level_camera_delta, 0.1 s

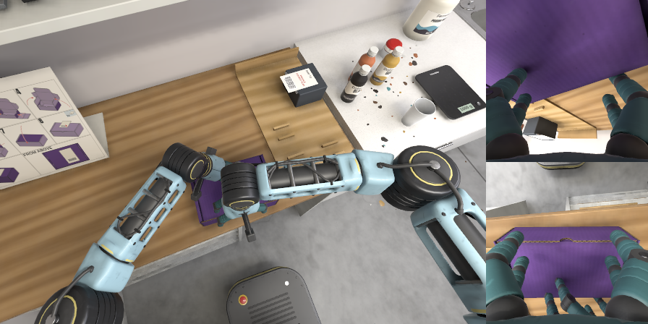R -1 629 125, 0 100 0, -96 0 -29, 103, tips 18 -60 131, 19 60 131, -19 60 131, -19 -61 131. L -60 658 255, 27 92 30, -91 14 39, 97, tips 19 57 131, 19 -56 131, -19 -57 131, -19 57 131. Base. Camera 1638, 1 92 39, 100 -1 0

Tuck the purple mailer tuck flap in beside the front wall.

R501498501500500500501t500500500i500500500m500500500r500500500 L500501501500499501496t501500500i500503501m500500500r500500500 B500500500
